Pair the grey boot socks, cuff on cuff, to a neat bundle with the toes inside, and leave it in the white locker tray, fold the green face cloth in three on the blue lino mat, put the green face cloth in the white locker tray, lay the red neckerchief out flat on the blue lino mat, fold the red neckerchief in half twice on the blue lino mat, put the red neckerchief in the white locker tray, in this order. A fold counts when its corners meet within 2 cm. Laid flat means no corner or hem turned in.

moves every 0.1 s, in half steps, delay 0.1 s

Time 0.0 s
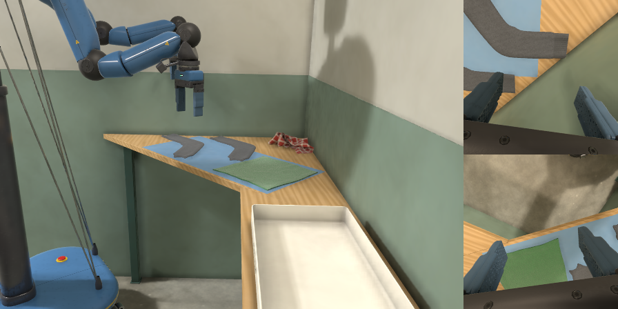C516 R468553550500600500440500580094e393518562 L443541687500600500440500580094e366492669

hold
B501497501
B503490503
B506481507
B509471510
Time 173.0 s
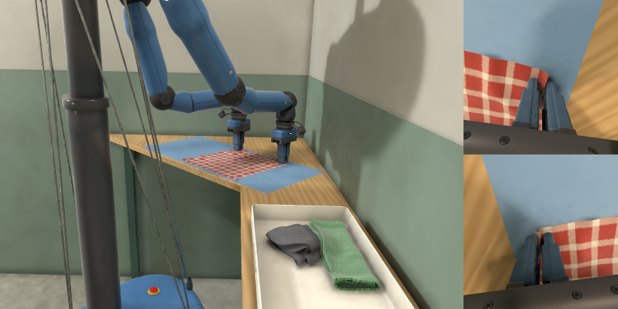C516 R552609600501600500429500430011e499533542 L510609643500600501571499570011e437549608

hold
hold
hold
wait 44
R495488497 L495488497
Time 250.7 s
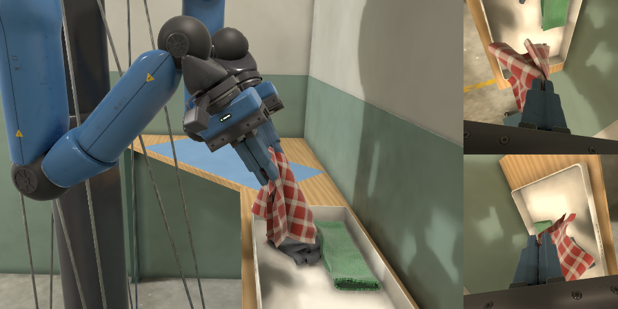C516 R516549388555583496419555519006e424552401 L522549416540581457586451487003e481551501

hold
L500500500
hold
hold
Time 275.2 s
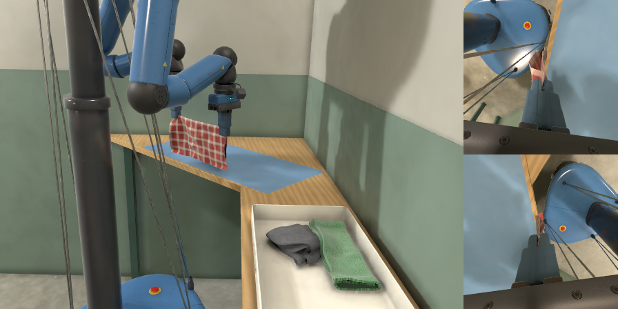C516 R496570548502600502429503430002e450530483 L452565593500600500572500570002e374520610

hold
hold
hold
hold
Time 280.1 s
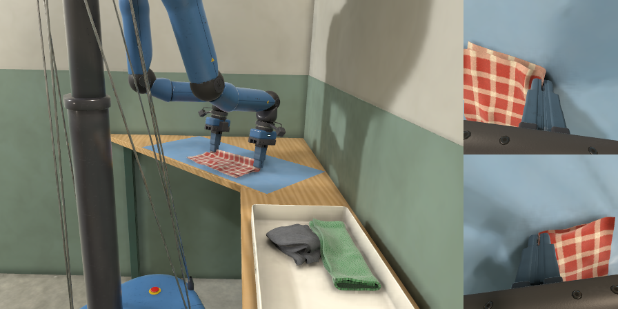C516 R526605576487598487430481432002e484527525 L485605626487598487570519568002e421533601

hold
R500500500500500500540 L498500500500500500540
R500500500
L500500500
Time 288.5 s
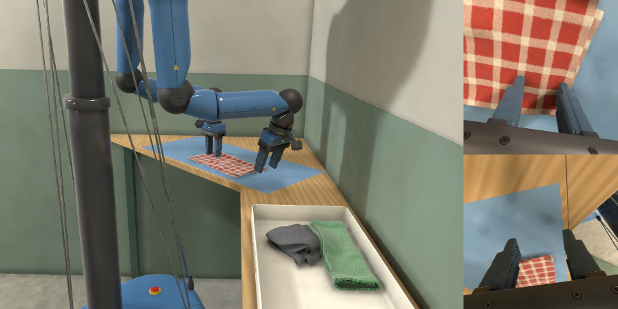C516 R529594537477594525427500432057e465533502 L485609622500600500432500574042e410532597

L508502510
L508502508
L505502505
L500498502
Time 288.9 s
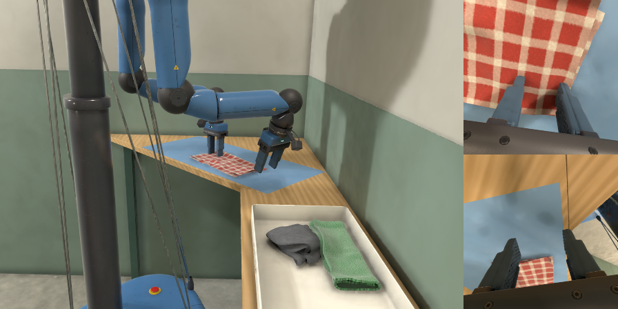C516 R529594537477594525427500432057e465533502 L486609624500600500432500573042e413533598

L498478500
L491456498
L469450490
L445456483
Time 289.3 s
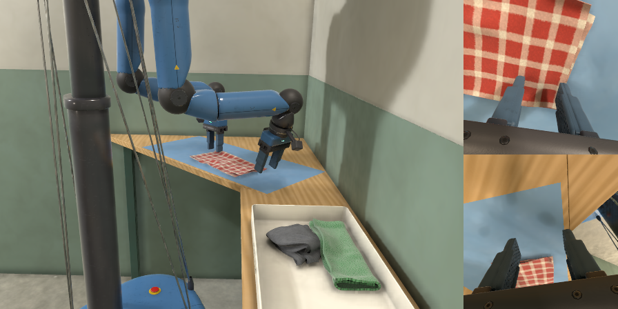C516 R529594537477594525427500432057e465533502 L486604624500600500432500574042e411532597

L430458481
L432462480
L458476487
hold
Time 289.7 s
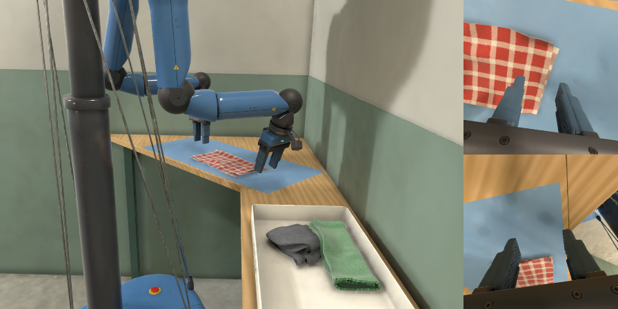C516 R529594537477594525427500432057e465533502 L472594620500600500432500574042e398530592

hold
hold
L510526506493504495505
L517550511487508488509
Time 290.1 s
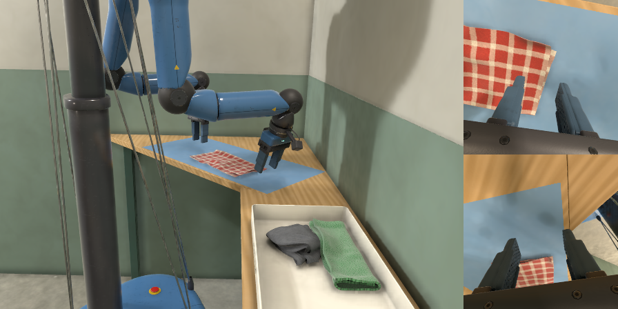C516 R529594537477594525427500432057e465533502 L471594619501600500433501574042e396529591

L517554513487510487500
L517548511490508490500
L512538508492504493500
L503528503
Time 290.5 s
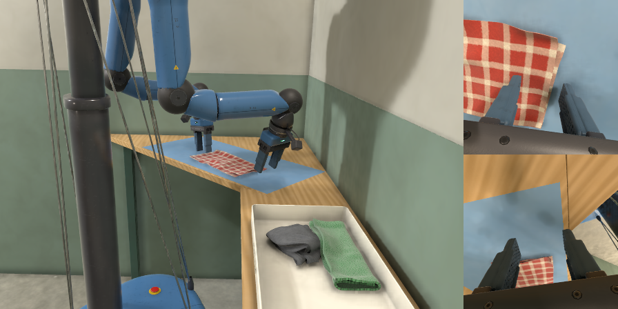C516 R529594537477594525427500432057e465533502 L475605622508599491437512577051e401530590

L500514500
L500506498502500500492
L501506496500500500500
L505506493498500500484
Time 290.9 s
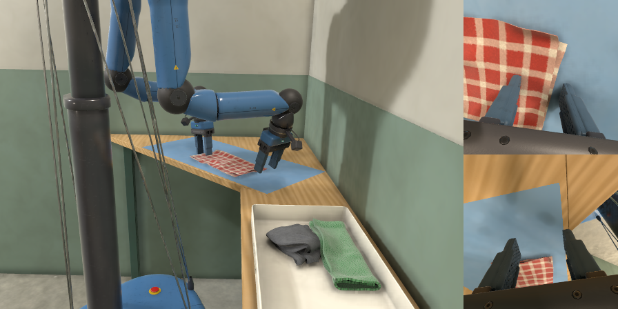C516 R529594537477594525427500432057e465533502 L475608622509599490438513577051e402531590

L506506490
L508506488497500497482
L508506488
L508506488498500498492
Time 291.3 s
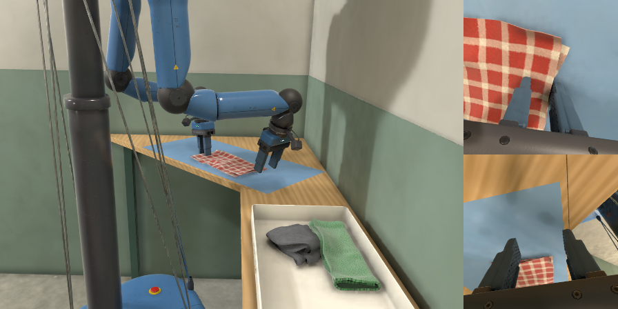C516 R529594537477594525427500432057e465533502 L476608621509599490438513577028e402531591

L509506486
L509506486497500497490
L510506488
L508506490498500498494
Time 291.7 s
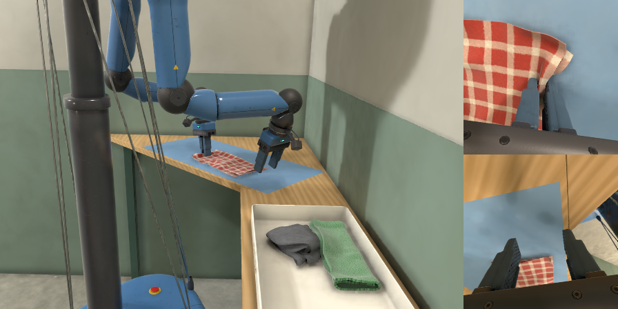C516 R529594537477594525427500432057e465533502 L477608619509599489438514578012e402531592

L507506492498500498494
L507500492
L512476487507500505500
L515448484515500513500
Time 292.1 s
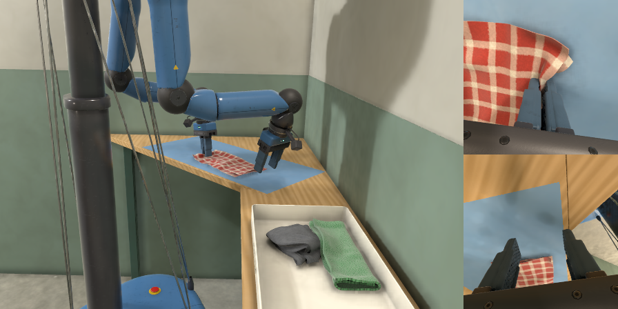C516 R529594537477594525427500432057e465533502 L479608617509599489438514578008e402531592

L515432482519500514500
L513436483518498515500
L508460490510498510500
hold
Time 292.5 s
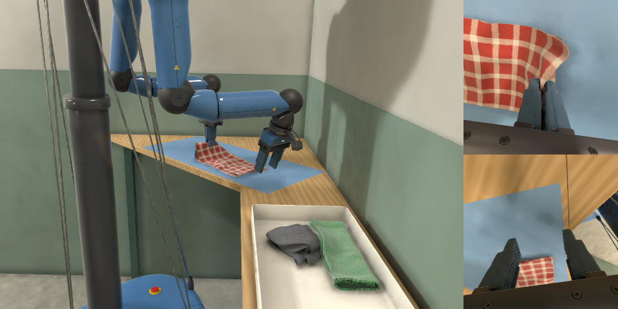C516 R529594537477594525427500432057e465533502 L482596614499600502438498578008e404531597

R500500500 L500500500
hold
hold
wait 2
L496512517492500493500
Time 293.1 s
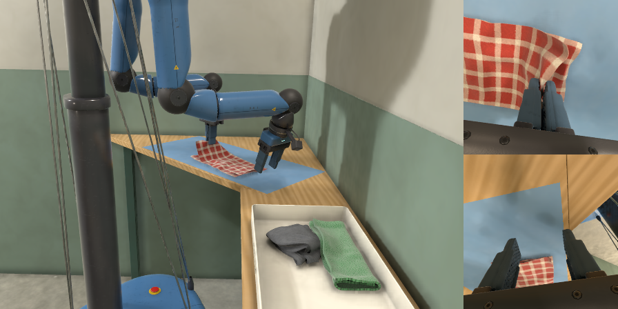C516 R529594537477594525427500432057e465533502 L482594614498600503437496578008e405532597

L490524537482500485500
L488532539480500484500
L490536531482500485500
L493536522487500488500
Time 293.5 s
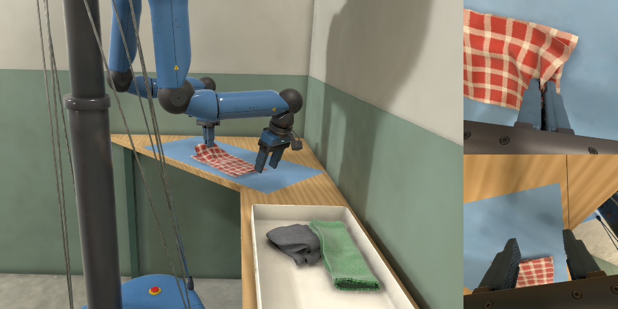C516 R529594537477594525427500432057e465533502 L480600620507599491438512577008e404531593

L495532513492500492534
L497520505
hold
hold
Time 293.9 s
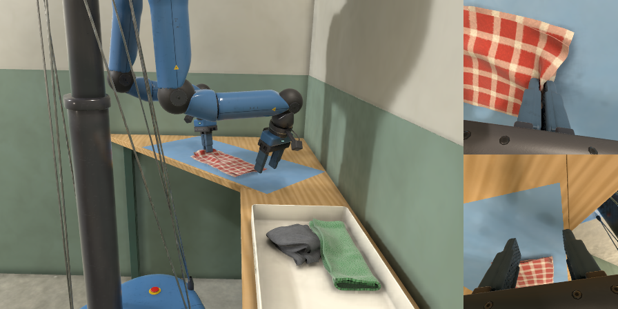C516 R529594537477594525427500432057e465533502 L479606623512598485439519577008e405531591

hold
hold
hold
hold
